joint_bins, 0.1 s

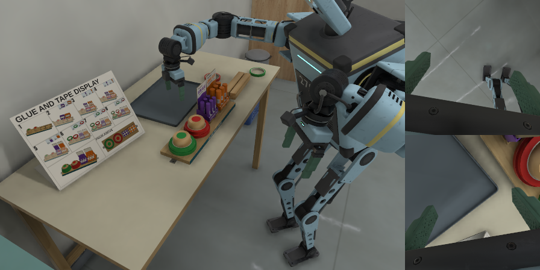R joints 115 42 -95 76 94 -89 15, 583 -311 146, -1 -1 -100, -32 95 -1, 103. L joints 125 73 -77 125 99 -102 -134, 395 341 286, 20 1 -98, -12 -99 -3, 110. Torso joints 456. Base. Camera 779 807 833, -21 -74 -64, -96 29 -3

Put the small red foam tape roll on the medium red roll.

128 139 129 133 127 127 134 239 128 128 128 128 128 128 128 254 128 128 128 128
